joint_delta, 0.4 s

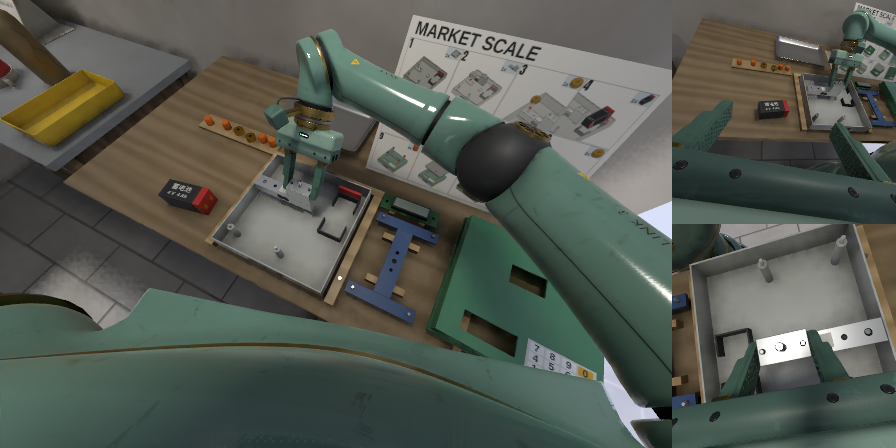R joints 86 -12 -78 55 -120 122 -138, 417 131 88, -54 14 -83, 26 96 -1, 52. L joints -28 40 109 120 -106 135 -75, 199 498 305, 77 -40 -50, -43 -90 5, 110. Torso joints 249. Base. Camera 166 12 462, 44 8 -90, 19 -98 0

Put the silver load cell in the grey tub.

R490500496495499489499490 B500500500
